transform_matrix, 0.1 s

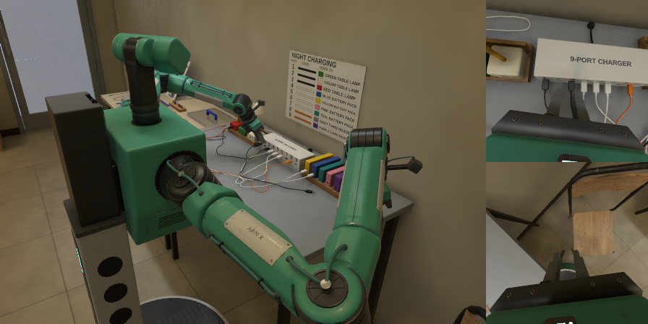R 426 -484 217, 21 -14 -97, -57 -82 0, 25. L 671 315 87, 49 -6 -87, -11 -99 0, 22. Base. Camera -223 -883 723, 49 74 -45, 83 -55 1
right matrix: 0.794 -0.571 0.208 0.426 -0.553 -0.821 -0.141 -0.484 0.252 -0.003 -0.968 0.217; gripper: 0.025
left matrix: 0.863 -0.112 0.492 0.671 -0.096 -0.994 -0.058 0.315 0.495 0.003 -0.869 0.087; gripper: 0.022
base: 0.000 0.000 0.000

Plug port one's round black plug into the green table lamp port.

right matrix: 0.794 -0.571 0.208 0.427 -0.553 -0.821 -0.141 -0.485 0.252 -0.003 -0.968 0.217
left matrix: 0.842 -0.250 0.478 0.664 -0.216 -0.968 -0.125 0.252 0.494 0.002 -0.869 0.089
